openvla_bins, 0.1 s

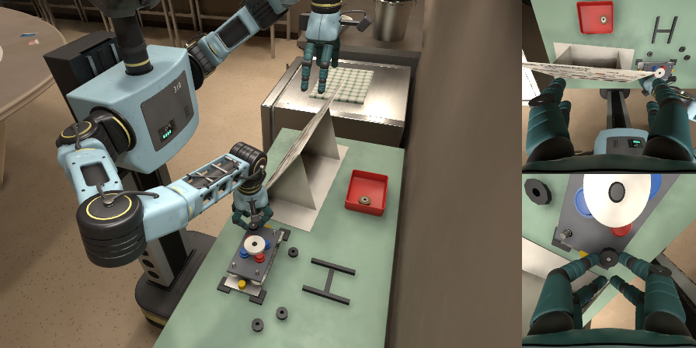R -24 120 872, 3 67 74, -98 15 -10, 21, tips 18 -19 131, 19 19 131, -19 9 129, -19 -11 129. L 135 -228 738, 5 74 67, -37 63 -68, 112, tips 19 66 131, 19 -66 131, -19 -66 131, -19 66 131. Base. Camera 729, -5 -74 -67

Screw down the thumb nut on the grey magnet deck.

129 128 128 129 140 139 9 128 131 125 128 124 123 128 125 125 128 131 125 128 128 128 128 128 128 255 128 128 128 128 128 128 128 128 128 128 128 128 128 128 128
